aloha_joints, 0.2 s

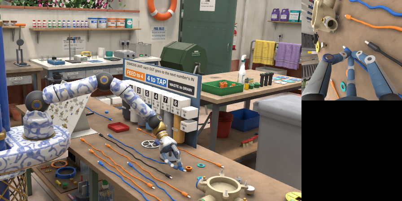R joints 23 68 -23 69 -53 34 -69, 510 -534 53, -8 -79 -61, 6 60 -80, 7, tips 0 -13 147, 7 4 149, -12 4 148. Torso joints 517. Base. Camera -481 -1533 741, 61 75 -26, 78 -62 4
[0.397, 1.178, -0.401, 1.210, -0.932, 0.590, -1.208, 0.05, 0.000, -0.013, 0.147, 0.007, 0.004, 0.149, -0.012, 0.004, 0.148, 0.517, 0.000, 0.000, 0.000]

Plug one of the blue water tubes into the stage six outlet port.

[0.404, 1.107, -0.384, 1.233, -0.921, 0.619, -1.264, 0.00, 0.000, -0.011, 0.146, 0.000, 0.001, 0.146, -0.004, 0.002, 0.145, 0.517, 0.000, 0.000, 0.000]
